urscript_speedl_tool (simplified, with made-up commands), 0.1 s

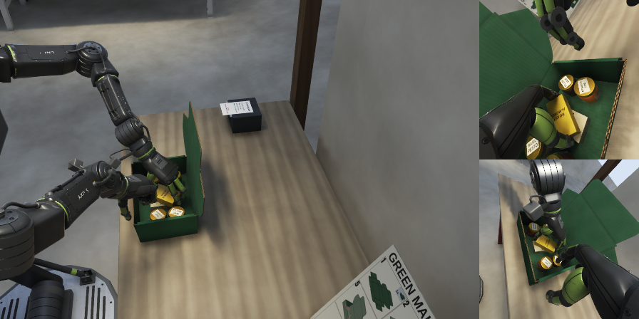R -260 838 750, -1 100 0, 56 0 83, 60, tips 15 9 124, 24 84 126, 6 84 126, -10 40 66, -21 39 59. L -219 942 892, 0 100 0, -90 0 43, 82, tips 15 0 125, 24 -99 126, 6 -95 126, -10 -42 56, -22 -41 51. Base. Camera 989, 0 67 75, 100 -1 0

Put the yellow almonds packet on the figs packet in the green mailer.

right: speedl(in_tool([0.000, 0.000, 0.000, 0.00, 0.00, 0.00]), a=5)
right: rq_move(97)
right: set_thumb([0.000, 0.000, 0.000])
right: set_index([0.000, 0.000, 0.000])
right: set_middle([0.000, 0.000, 0.000])
right: set_ring([0.000, 0.000, 0.000])
right: set_little([0.000, 0.000, 0.000])
left: speedl(in_tool([0.003, -0.003, 0.008, 0.00, 0.00, 0.00]), a=5)
left: rq_move(75)
left: set_thumb([0.000, 0.000, 0.000])
left: set_index([0.000, 0.000, 0.000])
left: set_middle([0.000, 0.000, 0.000])
left: set_ring([0.000, 0.000, 0.000])
left: set_little([0.000, 0.000, 0.000])
set_base([0.000, 0.000, 0.00])
